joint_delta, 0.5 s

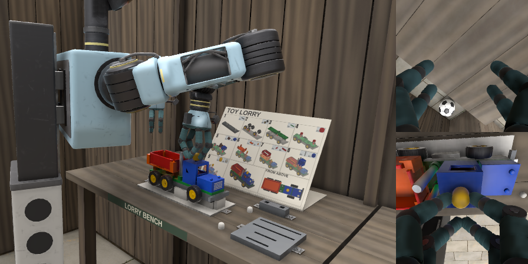R joints 110 35 -106 126 -72 80 -20, 314 -81 150, -13 -4 -99, 27 -96 0, 17, tips 19 -18 131, 19 15 131, -19 6 130, -19 -6 130. L joints 87 87 -83 128 -87 94 -73, 363 331 160, 0 0 -100, -41 -91 1, 70, tips 18 43 131, 19 -43 131, -19 -43 131, -19 43 131. Torso joints 649. Base. Camera -141 -899 389, 49 85 -18, 87 -49 4

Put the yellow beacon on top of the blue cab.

R495497497499494497501485t500507498i500488495m500491496r500511495 L500499500499500500500501t500500500i500499500m500499500r500501500 B500500500
